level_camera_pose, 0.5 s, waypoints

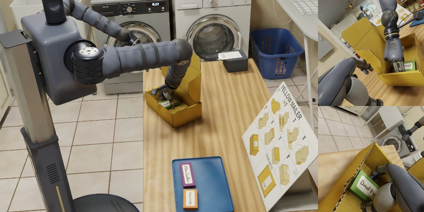R -24 1064 1652, 18 98 11, -51 0 86, 55, tips 15 11 124, 24 82 125, 6 81 126, -10 43 56, -22 42 51. L -86 940 1789, 32 93 -17, -83 36 42, 73, tips 15 -3 124, 24 -90 126, 6 -91 125, -10 -40 66, -21 -39 60. Base. Camera 1084, -4 55 84, 100 7 0
R494766663518598511449500586055t500500500i500500500m500500500r500500500l500500500 L478735697532593483417536542073t500500500i500500500m500500500r500500500l500500500 B500500500

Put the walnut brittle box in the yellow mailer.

R494766663518598511449500586066t500495500i500505500m500506500r500498506l501498508 Li500499500r500500499l501500499
